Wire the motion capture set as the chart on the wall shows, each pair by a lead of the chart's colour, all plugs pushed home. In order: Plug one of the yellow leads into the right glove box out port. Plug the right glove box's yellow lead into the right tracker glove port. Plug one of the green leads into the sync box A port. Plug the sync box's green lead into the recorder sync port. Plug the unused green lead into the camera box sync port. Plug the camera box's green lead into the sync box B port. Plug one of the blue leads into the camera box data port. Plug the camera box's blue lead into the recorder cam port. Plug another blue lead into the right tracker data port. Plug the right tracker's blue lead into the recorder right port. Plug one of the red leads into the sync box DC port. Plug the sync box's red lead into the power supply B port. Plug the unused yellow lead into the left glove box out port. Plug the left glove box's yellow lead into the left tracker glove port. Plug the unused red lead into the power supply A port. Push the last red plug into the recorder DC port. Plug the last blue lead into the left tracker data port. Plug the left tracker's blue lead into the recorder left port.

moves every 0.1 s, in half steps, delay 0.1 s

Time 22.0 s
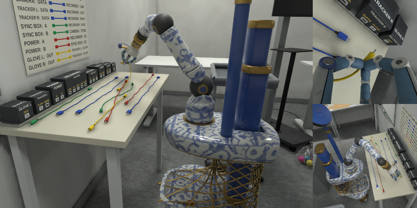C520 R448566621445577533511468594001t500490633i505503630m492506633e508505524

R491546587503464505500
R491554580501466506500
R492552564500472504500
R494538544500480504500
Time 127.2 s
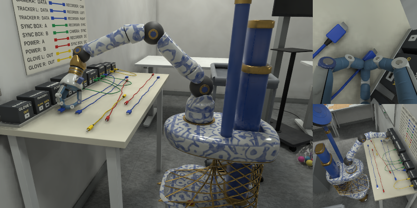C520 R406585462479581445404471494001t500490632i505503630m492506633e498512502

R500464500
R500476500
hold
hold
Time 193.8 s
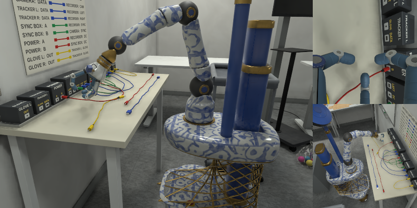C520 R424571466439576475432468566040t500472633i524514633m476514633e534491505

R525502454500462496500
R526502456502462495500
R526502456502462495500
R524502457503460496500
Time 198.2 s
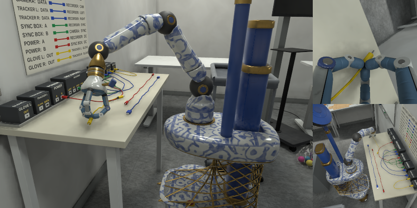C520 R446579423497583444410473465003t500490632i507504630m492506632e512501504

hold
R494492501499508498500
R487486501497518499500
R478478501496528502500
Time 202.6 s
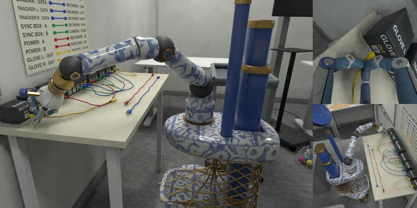C520 R395582431435574516487468594001t500491633i506503630m492506633e507524460

R492500502501500502500
R490500503500500504500t500506496i496498498m508494494
R488498502500500504500t500507496i495497497m509493493
R488498502500500504500t500508495i494497496m510493492
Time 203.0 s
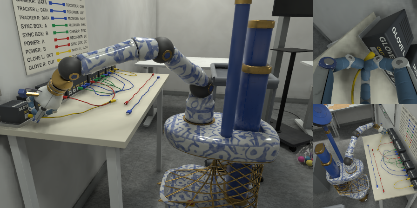C520 R394582431434573516487467594001t500491633i506503630m492506633e507525460

R484500504
R482500505
R481500506
R482502505
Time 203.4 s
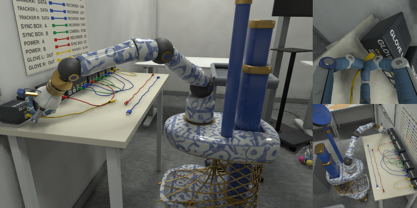C520 R393582431433572516487467594001t500491633i505503630m491506633e506526459

R487500505
hold
R493500504
R497500504
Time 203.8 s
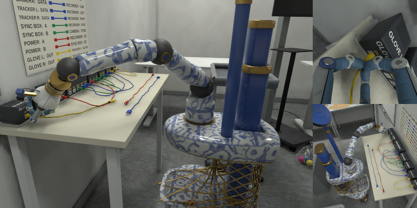C520 R392582431433572516487467594001t500490633i505503630m491506633e505526459

R504502503501502502500
R507502501
R507500501
Rt500506496i497498498m508494494
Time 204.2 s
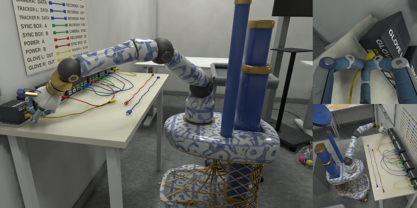C520 R392582431432571517488467594001t500491633i505503630m492506634e506525459

Ri496497497m509493493
Rt500507495i495497496m509492492
Rt500508494i494496495m510492491
hold
Rt500505496i497498498m506494494
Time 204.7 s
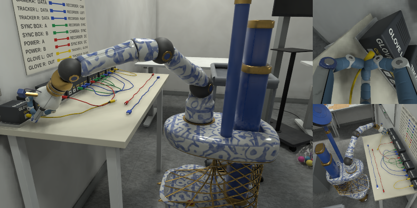C520 R393582431432571517489467594001t500491633i506503631m493506634e507525459

Rt500498498i503502500m499498497
Rt500494500i507504502m494501499
Rt500494500i507505502
Rt500495500m493502500
Rt500498500i503502501m497501500
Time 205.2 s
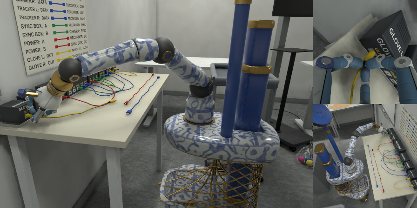C520 R393582431432571517488467594010t500486633i510506632m489507632e507525459

R500500500
hold
R502496499
R506492499
R514478497
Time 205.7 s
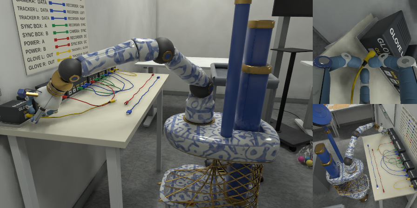C520 R393582431432571517488467594015t500484633i513508633m486508632e507525459

R523464496500498500500
R535458497499486498500
R543464499501474497500
R537476505501466497500
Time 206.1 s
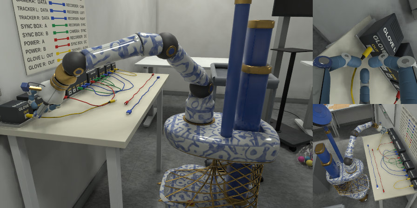C520 R399575430431572512482467593015t500484633i513508633m486508632e514516463

R526488511501462497500
R519492517500460496500
R519494517500460496500
R517496518500460496500
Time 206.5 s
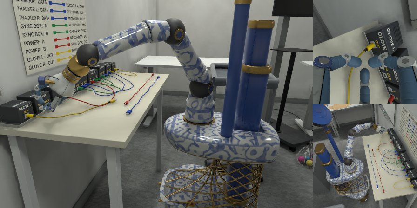C520 R404572431431572497461467586015t500484633i513508633m486508632e517508471

R517498518500460496500
R514498517500460496500
R514498517502458495500
R512498518502458495500
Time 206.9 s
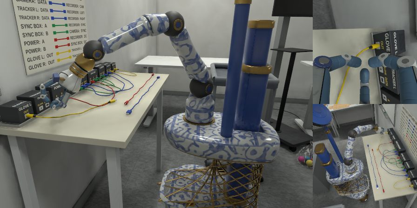C520 R408572434436574478437467571015t500484633i513508633m486508632e517502485

R513498520502458495500
R513498520500460496500
R514500517500460496500
R512500518502460495500
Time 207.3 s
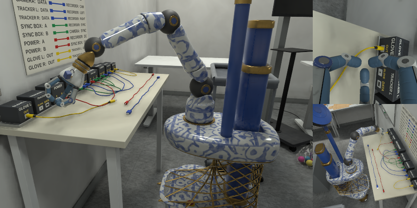C520 R411571438447576462419468549015t500484633i513508633m486508632e514500498

R512498518502458495500
R513498520503458496500
R512500521503460496500e471520548
R512500518503460496500e468522542
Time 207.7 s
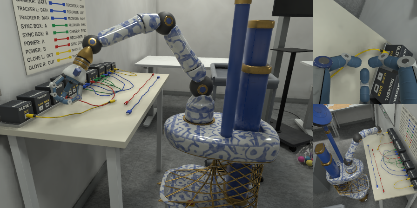C520 R414571441461577450408468524015t500484633i513508633m486508632e510502508

R511500519502460495500
R512500518503460496500
R512502521504460495500
R512500521505460497500
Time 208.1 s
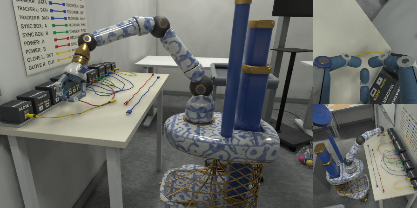C520 R417571445477579443405470496015t500484633i513508633m486508632e504506515

R512500518505460497500
R512500518508460498500
R512500518510460497500
R512500518510460497500
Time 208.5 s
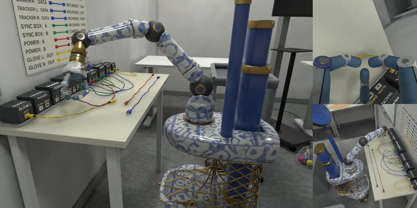C520 R420571449495582443410472468015t500484633i513508633m486508632e499512517

R512500518509462500500
R512500518510462501500
R514500517512462500500
R513500516513462502500
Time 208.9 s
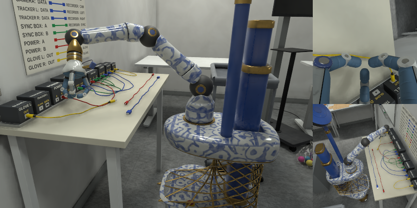C520 R424571454511586450425475439015t500484633i513508633m486508632e492518515

R513500516514462504500
R516498516514462504500
R514500517512464505500
R514500517512464505500
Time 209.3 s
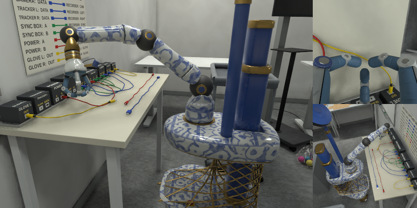C520 R427571457520590461442478421015t500484633i513508633m486508632e490520512

R514500517510462506500
R513500516510460506500
R511500517507462505500
R511500517507462505500
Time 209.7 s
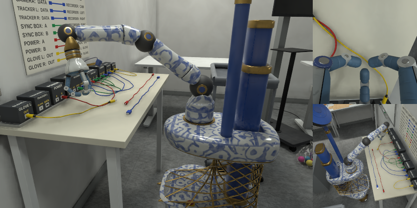C520 R430571461524593473467482407015t500484633i513508633m486508632e489521509

R512500518506462506500
R513500516506462506500
R511500517505460504500
R511500517503460505500
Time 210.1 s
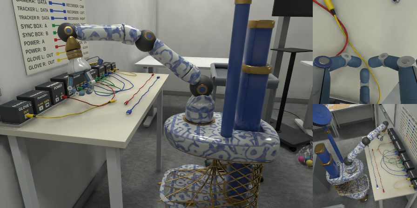C520 R432571465526595484494485401015t500484633i513508633m486508632e490520508

R512500518502460504500
R512500518502462504500
R510502518501460502500
R512502518501460502500
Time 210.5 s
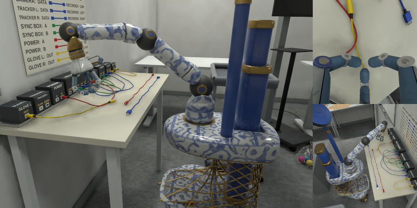C520 R434572469526596493523487404015t500484633i513508633m486508632e491519509

R512502518502460499500
R511502517501462497500
R511502517501462497500
R512504518501460497500
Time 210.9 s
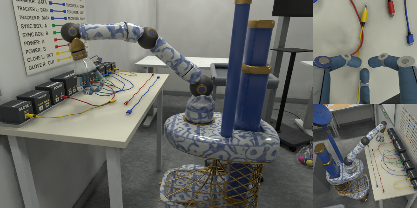C520 R437572473527596501553486416015t500484633i513508633m486508632e492517510

R514504517500460500500
R513508516501460497500
R513506516501464497500e502498512
R508504510501478497500
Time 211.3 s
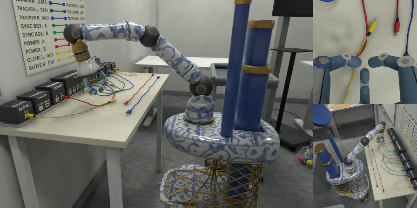C520 R440573477527596510574486435015t500484633i513508633m486508632e494516513

R503502505
hold
R500500500
R503500501502498499500
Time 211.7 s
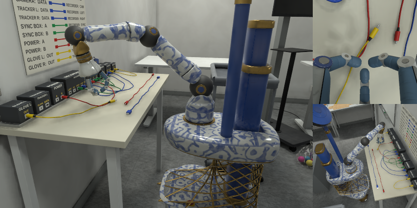C520 R440574478526596511578485440015t500484633i513508633m486508632e494516513

R506504506503484496500
R511508512503470494500
R512510514507466487500
R512508514509468484500
